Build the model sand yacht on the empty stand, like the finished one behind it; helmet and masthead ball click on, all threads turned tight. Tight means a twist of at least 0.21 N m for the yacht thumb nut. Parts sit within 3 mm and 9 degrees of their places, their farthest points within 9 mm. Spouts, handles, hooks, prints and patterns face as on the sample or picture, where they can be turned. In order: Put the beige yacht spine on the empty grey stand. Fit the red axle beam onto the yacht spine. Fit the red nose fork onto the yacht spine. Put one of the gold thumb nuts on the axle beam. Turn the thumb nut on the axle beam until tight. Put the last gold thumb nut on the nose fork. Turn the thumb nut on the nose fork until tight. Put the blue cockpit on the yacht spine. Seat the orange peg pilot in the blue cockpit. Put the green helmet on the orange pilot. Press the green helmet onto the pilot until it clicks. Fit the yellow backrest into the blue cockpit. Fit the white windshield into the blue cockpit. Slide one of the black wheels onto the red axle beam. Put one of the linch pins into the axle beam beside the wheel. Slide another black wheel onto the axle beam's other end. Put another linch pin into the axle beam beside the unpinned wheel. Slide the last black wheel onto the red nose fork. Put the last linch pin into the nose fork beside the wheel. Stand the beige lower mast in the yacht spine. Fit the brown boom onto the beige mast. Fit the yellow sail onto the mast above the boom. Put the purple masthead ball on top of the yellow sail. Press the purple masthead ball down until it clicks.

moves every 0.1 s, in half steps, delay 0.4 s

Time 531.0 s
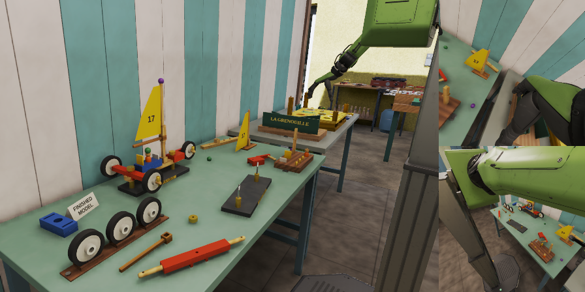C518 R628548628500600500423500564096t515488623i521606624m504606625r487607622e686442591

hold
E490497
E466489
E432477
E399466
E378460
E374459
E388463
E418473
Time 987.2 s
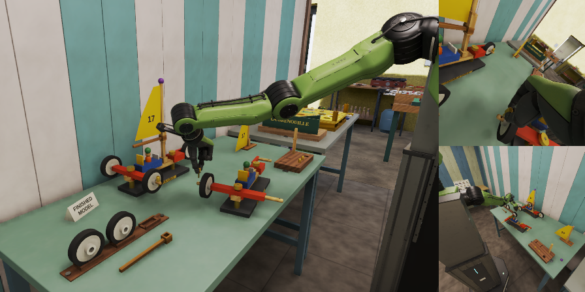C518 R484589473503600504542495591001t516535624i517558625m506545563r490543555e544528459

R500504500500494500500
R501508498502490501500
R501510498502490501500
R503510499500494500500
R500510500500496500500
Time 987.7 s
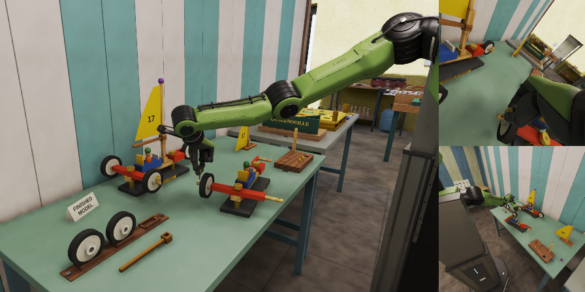C518 R484590473503600504542495590002t517535624i517558625m506545563r490543555e544528458

R500510500500496500500
R500510500500496500500
R500508500500496500500
R500508500500494500500
R500510500500494500500
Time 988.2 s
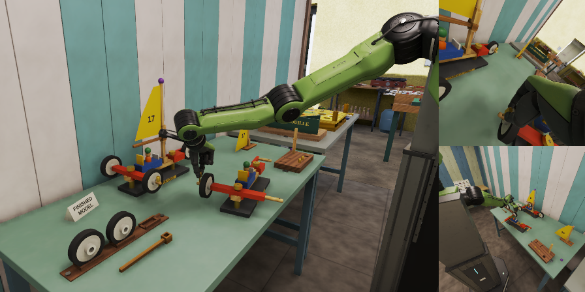C518 R484592473503600505536494593002t517535624i517558625m506545563r490543555e545531459

R500510500500496500500
R500510500500496500500
R500510500500496500500
R501508498500494500500
R501504498
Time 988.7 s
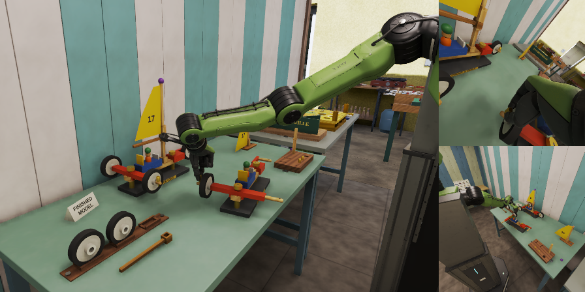C518 R484594473502600505532495595002t517535624i517558625m506545563r490543555e546532460

hold
R500500500
hold
Rt500505499i500493498
Rt500502499i500498499
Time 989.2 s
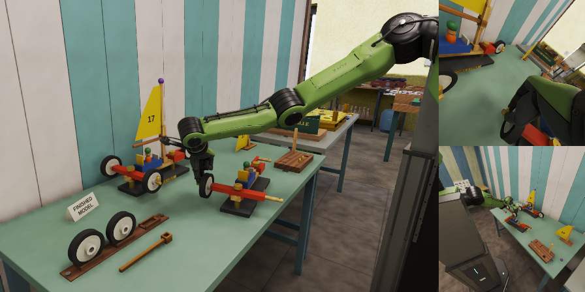C518 R484597473502600505528495596002t517535624i517558625m506545563r490543555e547534460

Rt500499500i500501500
Rt500498500i500502500
Rt500497500i500503500
Rt500496500i500504500
Rt500494500i500507500m500499505r500498504
Rt499495500i499506500m500499504r500499505
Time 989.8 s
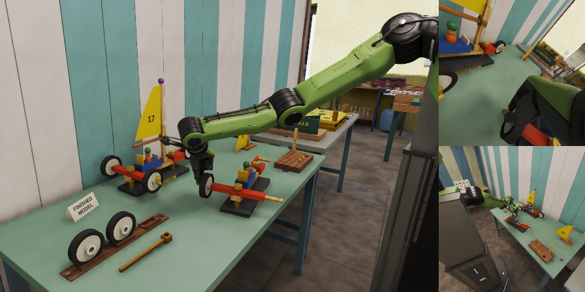C518 R484597473502600505528495596004t516533624i516559625m506545563r490543555e547534460

Rm500498508r500499505
Ri499502500m500500506r500499506
Rm500500503r500499505
Rm500500502r500499504
Rm500500502
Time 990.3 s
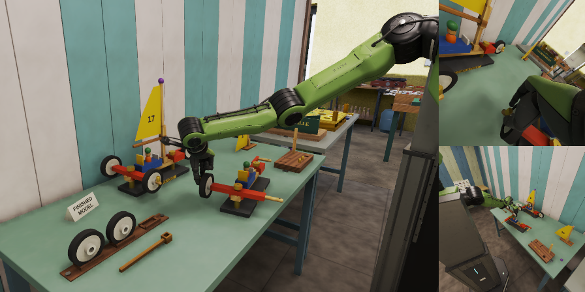C518 R484597473502600505528495596013t516527624i516567625m506544567r490542559e547534460

hold
Rm500501502
R500496500
R500480500
R498462499501502498500e496494507
R491444495499500497500
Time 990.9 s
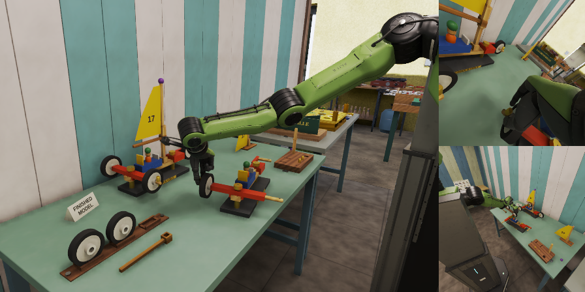C518 R484597473502600505528495596015t515526624i515568625m507543573r490540565e547534460

R483442489496494495500
R474456482490482497500
R473484470488472498500
R473498465489466499500
R474502464491464500500
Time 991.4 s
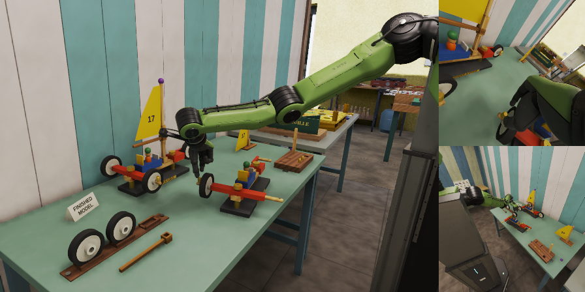C518 R483588473503600505528494596015t515526624i515568625m507544574r490540566e546532461

R477506463491462500500
R479506462493462501500
R481506463495462502500
R483504464495464502500
R484504462496462503500
